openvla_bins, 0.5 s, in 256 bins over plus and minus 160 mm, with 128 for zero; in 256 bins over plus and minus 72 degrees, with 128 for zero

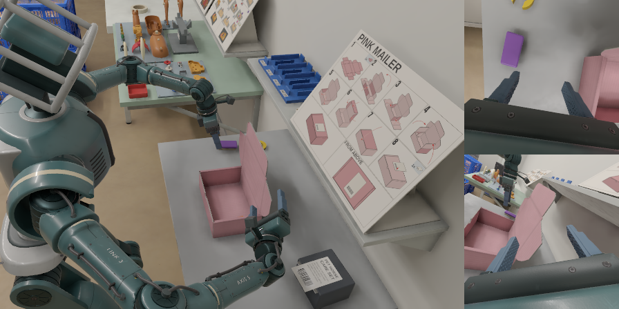R 93 129 1062, 6 -64 77, 72 -50 -47, 86. L -53 -58 1433, 22 73 65, 12 64 -76, 76. Base. Camera 981, 6 -77 -64

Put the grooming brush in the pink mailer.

128 128 128 128 128 128 199 144 112 189 128 132 131 175 128 128 128
